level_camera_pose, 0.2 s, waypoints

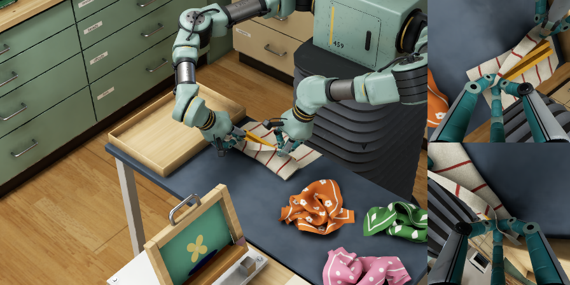R 1 1280 1461, 50 77 39, -83 32 45, 1, tips 0 -10 143, 8 3 142, -7 2 141. L 129 1263 1387, -30 94 16, -69 -33 65, 0, tips 0 3 146, 10 -2 150, -2 -7 147. Base. Camera 1324, -3 66 75, 100 5 0
R500820615550577539417532545001t500500500i500500500m500500500 L532816597470594516431467565000t500500500i500500500m500500500 B500500500

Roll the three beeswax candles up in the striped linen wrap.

R500820615550577539417532545000t500501500i495499499m504499499 L532816597470594516431467565055t500470477i456522455m535526459
